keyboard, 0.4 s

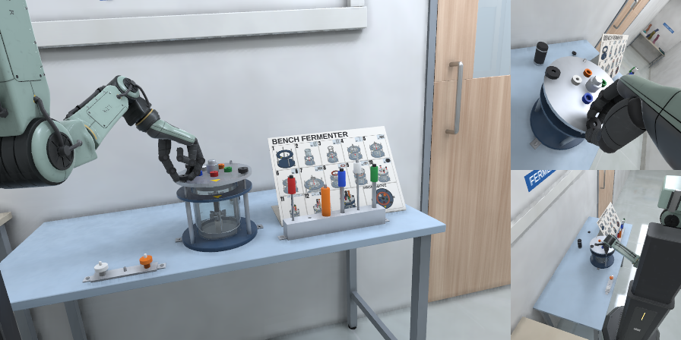R -220 220 885, 1 100 1, 91 -1 41, 18, tips 19 37 148, 32 72 149, 7 74 150, -14 52 68. Base. Camera 439, -2 24 97, 100 8 0

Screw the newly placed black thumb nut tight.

> w1 e4 x15 thumb -1 -1 0 index -1 -1 -1
